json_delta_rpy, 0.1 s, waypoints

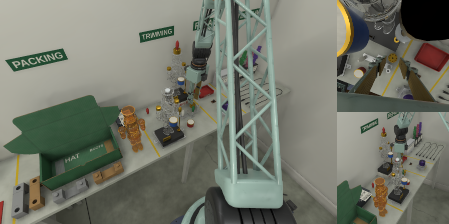R 683 -405 833, 0 1 -100, 28 -96 -1, 52. Camera 49 169 1566, 60 -36 -72, -51 -86 0

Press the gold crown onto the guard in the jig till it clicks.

{"arm": {"position": {"x": -0.1, "y": 0.4, "z": 0.4}, "rotation": {"roll": -0.2, "pitch": -0.1, "yaw": -0.1}}}
